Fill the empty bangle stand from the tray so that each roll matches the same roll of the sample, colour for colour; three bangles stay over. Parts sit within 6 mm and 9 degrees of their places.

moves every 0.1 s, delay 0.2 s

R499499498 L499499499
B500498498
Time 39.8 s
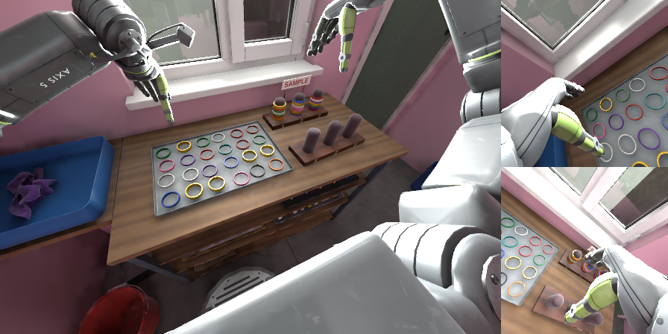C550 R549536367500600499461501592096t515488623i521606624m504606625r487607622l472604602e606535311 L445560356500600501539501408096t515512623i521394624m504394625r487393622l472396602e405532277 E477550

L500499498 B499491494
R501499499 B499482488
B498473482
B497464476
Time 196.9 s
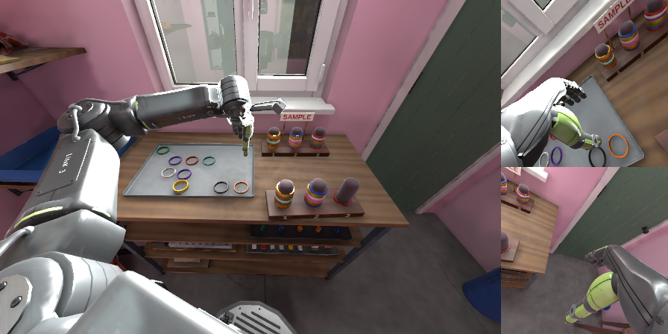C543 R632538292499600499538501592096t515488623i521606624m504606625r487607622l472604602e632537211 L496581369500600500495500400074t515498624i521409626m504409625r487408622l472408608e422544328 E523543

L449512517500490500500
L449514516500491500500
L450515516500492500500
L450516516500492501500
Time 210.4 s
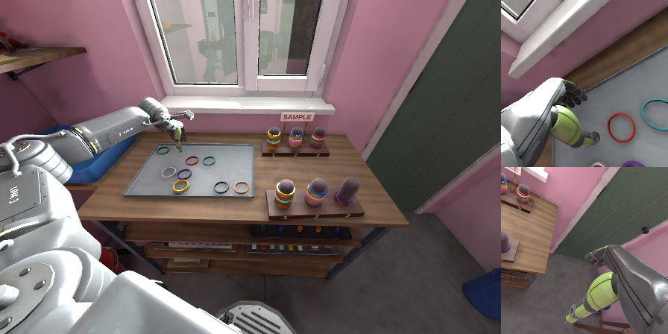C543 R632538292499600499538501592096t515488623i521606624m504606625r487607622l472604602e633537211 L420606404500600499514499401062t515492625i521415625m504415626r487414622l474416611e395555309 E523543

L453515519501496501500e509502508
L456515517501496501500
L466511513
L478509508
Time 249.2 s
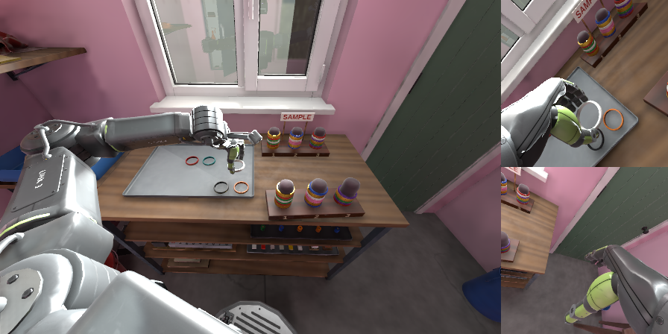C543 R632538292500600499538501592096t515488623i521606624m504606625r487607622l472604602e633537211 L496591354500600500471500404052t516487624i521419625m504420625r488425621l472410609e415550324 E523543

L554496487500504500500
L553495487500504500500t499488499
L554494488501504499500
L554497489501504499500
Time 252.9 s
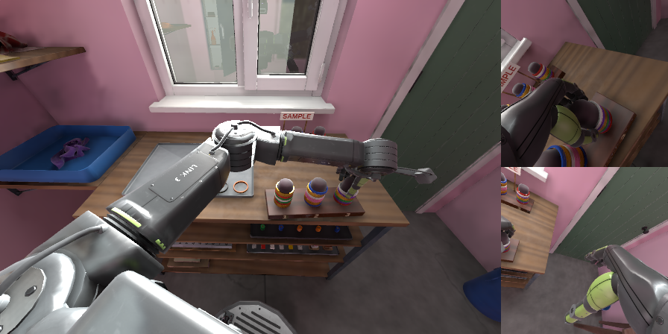C543 R632538292499600499538501592096t515488623i521606624m504606625r487607622l472604602e632537212 L582602340500600500456500410053t515488625i521419625m504420625r488425621l472410609e493552324 E523543

L499488500t500510500i500489500m500489500r500485501l500492497
L497479501r500485500l500493497
L487471504t500506500i500494500l499496499
L474468509l500501501e479487511
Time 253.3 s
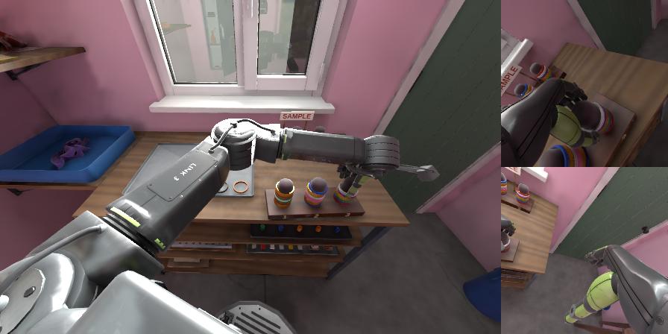C543 R632538292499600499538501592096t515488623i521606624m504606625r487607622l472604602e632537212 L582598340501600500456500410071t515497625i521410625m504411625r488413622l473405607e493549324 E523543

L461474514e466491516
L453486518500499501500e458497517
L448494519e455498515
L449497519499498500500e454499512
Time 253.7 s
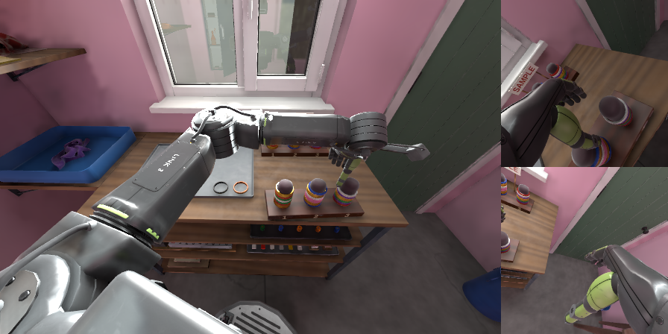C543 R632539292499600499538501592096t515488623i521606624m504606625r487607622l472604602e632537212 L567589345500600500457500410074t515498625i521409625m504409625r488409621l473408608e479547330 E523543

L449499519499497500500e454501509
L449499519500497500500e454502506
L448502519500498501500e452505503
L448503518500498500500
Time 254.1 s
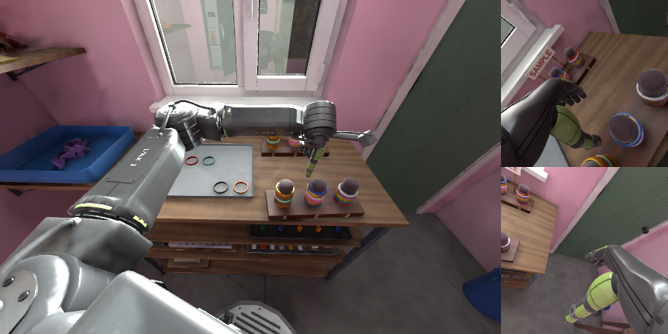C543 R632538292499600499538501592096t515488623i521606624m504606625r487607622l472604602e632537212 L545588354500600500460500408074t515498625i521409625m504409625r488409621l473409608e458546334 E523543

L449504518499497500500
L449505519499496500500
L449506519500496501500
L449506519500496501500
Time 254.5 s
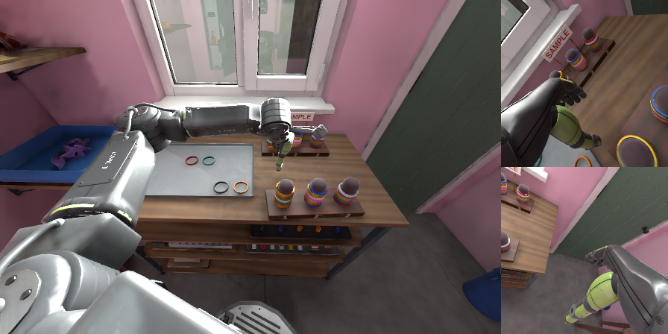C543 R632538292499600499538501592096t515488623i521606624m504606625r487607622l472604602e632537212 L526590360501600500463500407074t515498625i521409625m504409625r488409621l473409608e442548334 E523543

L449507519500497500500
L448508519500497500500
L449508519500496500500
L450508519500496500500
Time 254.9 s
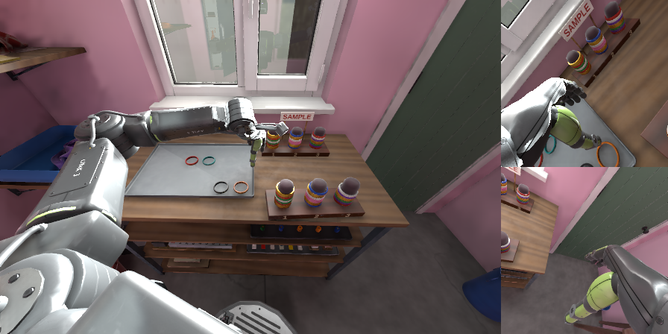C543 R632538292499600499538501592096t515488623i521606624m504606625r487607622l472604602e632537211 L504593369500600500468500405074t515498625i521409625m504409625r488409621l473409608e424550329 E523543

L450510519500497500500
L450511519500497500500
L450511518500496500500
L450511518500496500500
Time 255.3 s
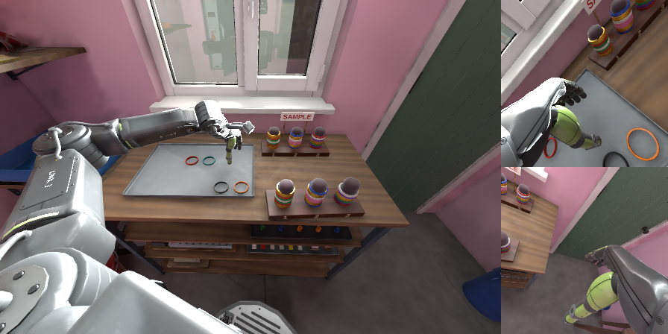C543 R632538292499600499538501592096t515488623i521606624m504606625r487607622l472604602e633537212 L483598377500600500473500404074t515498625i521409625m504409625r488409621l473409608e409553321 E523543

L451512518501497500500
L451514518501497500500
L451515518500497500500e486500486
L452516518e489498489
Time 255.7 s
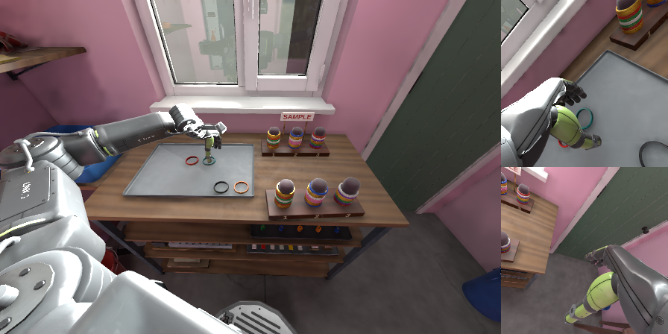C543 R632538292499600499538501592096t515488623i521606624m504606625r487607622l472604602e633537212 L459604386500600500478500402074t515498625i521409625m504409625r488409621l473409608e397555311 E523543

L455517517501498500500
L459519515501498500500
L468515510
L479510507500499500500
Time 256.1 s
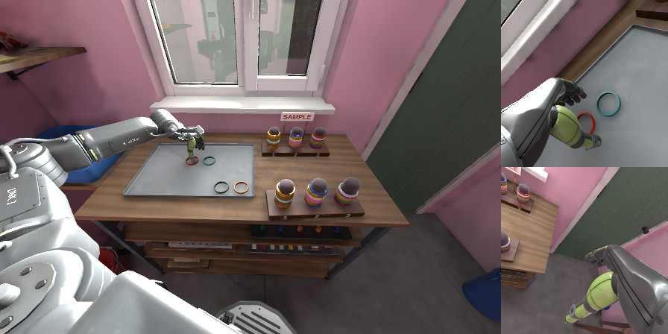C543 R632538292499600499538501592096t515488623i521606624m504606625r487607622l472604602e633537212 L440612394500600500481500402074t515498625i521409625m504409625r488409621l473409608e393555307 E523543

L490505503
hold
hold
hold
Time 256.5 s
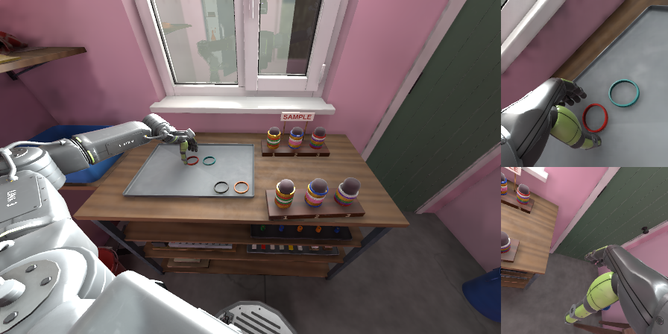C543 R632538292500600499538501592096t515488623i521606624m504606625r487607622l472604602e633537212 L434615396500600499482500402074t515498625i521409625m504409625r488409621l473409608e393556306 E523543

hold
hold
L501498499
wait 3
L501506499t500496500i500505500m500505500r500506500l499506501
L501513499l499506501
